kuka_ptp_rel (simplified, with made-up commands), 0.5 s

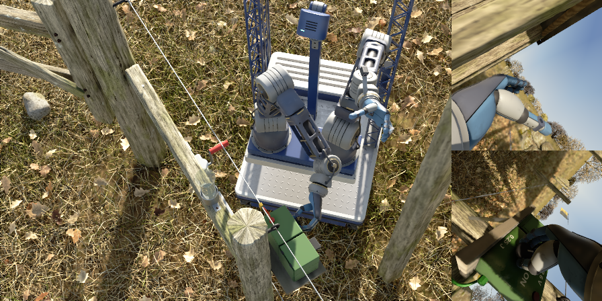R joints -18 8 32 121 -102 58 40, 641 67 883, 67 -70 -23, 70 70 -9, 20, tips 5 22 103, 21 56 104, 4 54 104, -10 54 101. L joints -17 -34 -13 98 83 -19 3, 493 225 1357, 83 -33 45, -33 -94 -8, 81, tips 13 10 103, 18 -89 104, 3 -89 105, -11 -90 102. Torso joints 224. Camera 1373 213 2888, -42 -20 -89, -27 96 -9

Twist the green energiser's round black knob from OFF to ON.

R: PTP_REL {A1 -1.49, A2 5.14, A3 -0.62, A4 8.05, A5 -20.62, A6 20.92, A7 40.86}
R: GRIP(4.2)
R: SET_thumb({thumb_x 3.5, thumb_y -1.4, thumb_z 0.9})
